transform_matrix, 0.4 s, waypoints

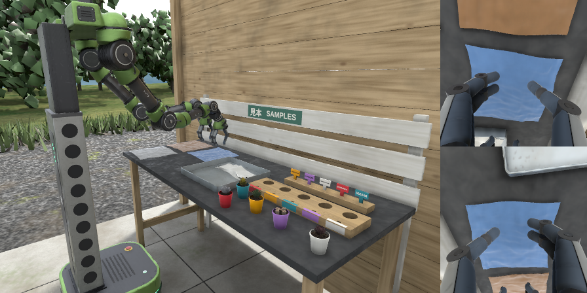R 707 -92 903, 0 0 -100, -100 1 0, 45, tips 0 -32 145, 12 31 147, -12 31 147. L 720 84 902, 0 0 -100, 100 -2 0, 46, tips 0 32 145, 12 -31 147, -12 -31 146. Base. Camera -304 -1478 1320, 57 78 -25, 81 -59 -1
right matrix: -0.015 -1.000 -0.003 0.707 -1.000 0.015 0.000 -0.092 0.000 0.003 -1.000 0.903; gripper: 0.045; thumb: 0.000 -0.032 0.145; index: 0.012 0.031 0.147; middle: -0.012 0.031 0.147
left matrix: 0.025 1.000 0.000 0.720 1.000 -0.025 0.001 0.084 0.001 0.000 -1.000 0.902; gripper: 0.046; thumb: 0.000 0.032 0.145; index: 0.012 -0.031 0.147; middle: -0.012 -0.031 0.146
base: 0.000 0.000 0.000

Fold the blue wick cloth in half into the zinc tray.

right matrix: 0.008 -1.000 0.001 0.707 -1.000 -0.008 0.004 -0.092 -0.004 -0.001 -1.000 0.853; gripper: 0.046; thumb: 0.000 -0.032 0.146; index: 0.012 0.032 0.147
left matrix: 0.000 1.000 0.004 0.727 1.000 0.000 0.003 0.085 0.003 0.004 -1.000 0.852
